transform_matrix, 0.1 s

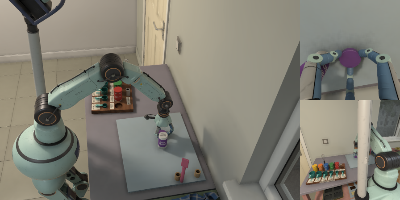R 559 4 34, 0 0 -100, 73 68 0, 46, tips 0 -30 145, 27 15 146, -28 17 146. Base. Camera 223 -1117 1344, 17 72 -67, 98 -19 4
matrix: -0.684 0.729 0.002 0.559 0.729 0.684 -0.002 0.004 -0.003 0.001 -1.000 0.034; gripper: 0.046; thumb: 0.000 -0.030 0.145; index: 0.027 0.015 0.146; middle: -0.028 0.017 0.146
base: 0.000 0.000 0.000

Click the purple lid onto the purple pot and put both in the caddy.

matrix: -0.691 0.723 0.002 0.558 0.723 0.691 -0.002 0.002 -0.003 0.001 -1.000 0.073; gripper: 0.031; thumb: 0.000 -0.003 0.132; index: -0.007 -0.004 0.126; middle: 0.008 -0.005 0.124
